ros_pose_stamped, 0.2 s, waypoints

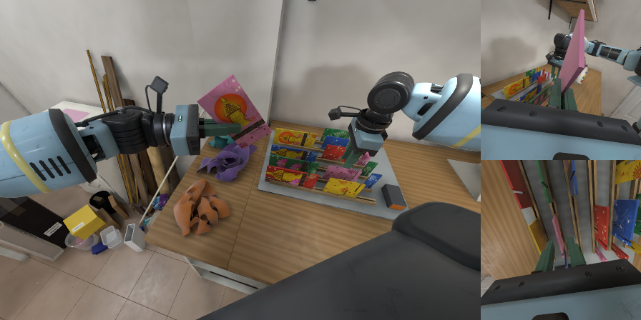R 421 -451 119, 0 0 -100, 82 -58 0, 26. L 484 -123 280, -20 -98 -5, -98 20 0, 3. Base. Camera 190 -28 507, 64 -23 -73, -34 -94 0
right_pose: {position: {x: 0.4205, y: -0.4513, z: 0.1188}, orientation: {x: -0.888, y: -0.460, z: 0.002, w: 0.001}}
right_gripper: {position: 0.0261}
left_pose: {position: {x: 0.4840, y: -0.1226, z: 0.2799}, orientation: {x: 0.458, y: -0.563, z: 0.434, w: 0.534}}
left_gripper: {position: 0.0032}
base: {forward: 0.0000, left: 0.0000, turn_left: 0.000}

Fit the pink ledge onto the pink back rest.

right_pose: {position: {x: 0.4205, y: -0.4513, z: 0.1148}, orientation: {x: -0.887, y: -0.461, z: 0.001, w: 0.000}}
left_pose: {position: {x: 0.4841, y: -0.1224, z: 0.2799}, orientation: {x: 0.458, y: -0.563, z: 0.434, w: 0.534}}
left_gripper: {position: 0.0002}
base: {forward: -0.0001, left: -0.0001, turn_left: 0.000}
